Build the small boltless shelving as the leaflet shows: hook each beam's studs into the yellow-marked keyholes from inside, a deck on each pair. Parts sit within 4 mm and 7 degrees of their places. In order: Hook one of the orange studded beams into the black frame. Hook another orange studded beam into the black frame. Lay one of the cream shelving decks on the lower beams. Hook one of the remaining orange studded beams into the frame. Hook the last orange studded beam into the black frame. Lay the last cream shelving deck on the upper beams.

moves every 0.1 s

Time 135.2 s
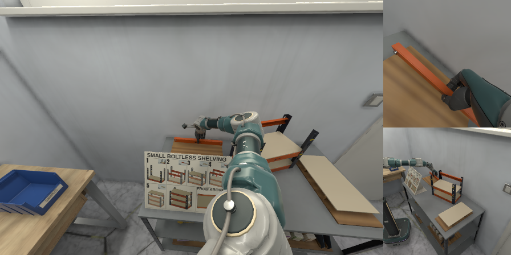C537 R511660421501599483502517599000t515540624i518553624m504551624r488548620l473558608e551571341 E442536

R499463490498500500500
R499456488498500500500
R499448488497500500500
R499442487497500500500
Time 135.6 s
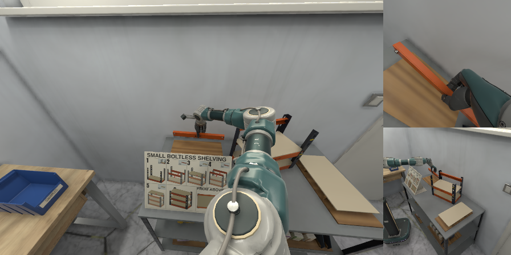C537 R510640417501598480502520598000t515540623i518553625m504551624r488548620l472558609e558564338 E442536

R498439486496500500500
R498439485496500500500
R499442486497500500500
R500445487497499500500
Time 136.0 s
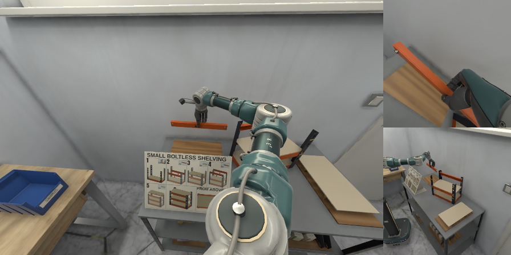C537 R510615411501597477502523597000t515540623i518553625m504551624r488548620l472558609e564560335 E442536

R504447487496499500500
R509451486496499501500
R519462487497498501500e510498495
R531473488498498500500e515498490
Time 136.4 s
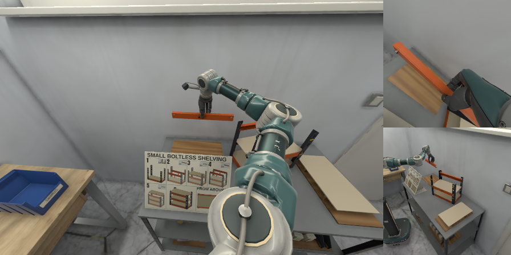C537 R516596406502596472500528596000t515540623i518553625m504551624r488548620l472558609e568558333 E442536

R544484489498497500500t502529485m500495498r500499500e522499484
R553492489498496500500e527496477
R556497489498496500500e526494476
R555498489499496500500e524496476
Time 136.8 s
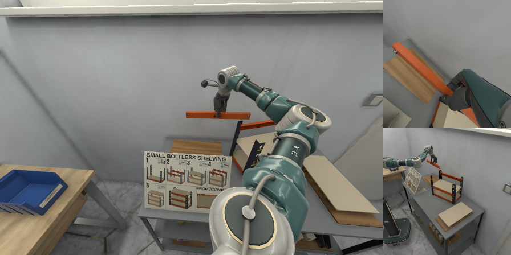C537 R539593402503595470495530595000t514540623i518553625m504551624r487548621l472559609e579556323 E442536

R556498489499496500500e522500476
R559499489499496500500
R561499489499496500500
R560499488500496500500
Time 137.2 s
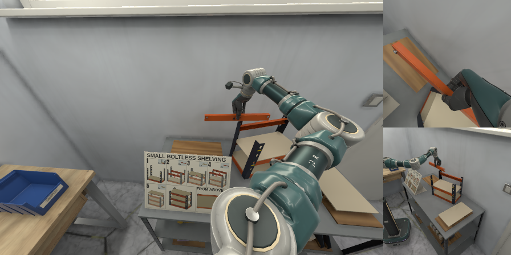C537 R565594398505595469489531594000t514540623i518553625m504551624r487548621l472559609e588556313 E442536

R557499489500496500500
R555498490500496500500
R556498490500496499500
R558499489500496499500t502529485i502482492
